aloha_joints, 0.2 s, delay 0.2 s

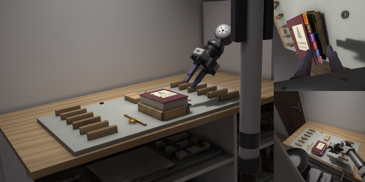R joints 64 86 -105 126 113 -49 28, 584 145 106, -14 68 -72, 27 -67 -69, 32. Torso joints 690. Base. Camera -604 544 418, 95 -16 -26, -18 -98 -8
[1.124, 1.498, -1.838, 2.201, 1.967, -0.847, 0.492, 0.29, 0.690, 0.000, 0.000, 0.000]

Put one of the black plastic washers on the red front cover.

[0.904, 1.707, -1.841, 2.147, 1.852, -0.908, 0.676, 0.29, 0.689, 0.000, 0.000, 0.000]
